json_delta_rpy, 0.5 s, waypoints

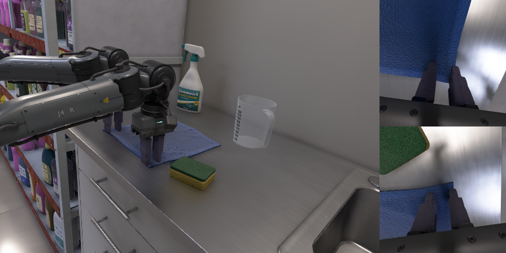R 563 -171 925, 0 0 -100, -99 -12 0, 23. L 535 45 926, 0 0 -100, -99 -12 0, 23. Base. Camera 290 -687 1255, 55 74 -37, 82 -56 11

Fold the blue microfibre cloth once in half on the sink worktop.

{"right": {"position": {"x": 1.9, "y": 0.5, "z": -4.0}, "rotation": {"roll": -0.1, "pitch": 0.2, "yaw": 0.0}, "grip": 0.20}, "left": {"position": {"x": 1.9, "y": 1.1, "z": -2.2}, "rotation": {"roll": 0.0, "pitch": -0.1, "yaw": 0.0}, "grip": 0.19}, "base": {"forward": -0.1, "left": 0.2, "turn_left": 0.0}}
